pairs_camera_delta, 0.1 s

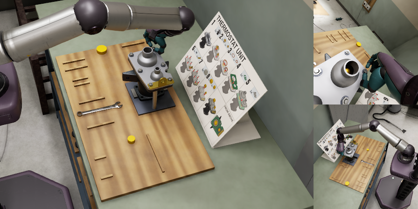R -10 -203 1674, -6 66 74, -62 -61 49, 9, tips 17 30 106, 18 64 108, 6 44 70, -10 41 61, -22 40 55. Base. Camera 2104, 5 -66 -75

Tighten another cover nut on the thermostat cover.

position x=-1 y=-1 z=+1 rotation rx=+5.2 ry=-10.9 rz=-17.8 grip=-1 thumb thumb_x=+0 thumb_y=+0 thumb_z=+0 index index_x=+0 index_y=+0 index_z=+0 middle middle_x=+0 middle_y=+0 middle_z=+4 ring ring_x=+0 ring_y=+0 ring_z=+3 little little_x=+0 little_y=+0 little_z=+2 | base forward=+0 left=+0 turn_left=+0.0
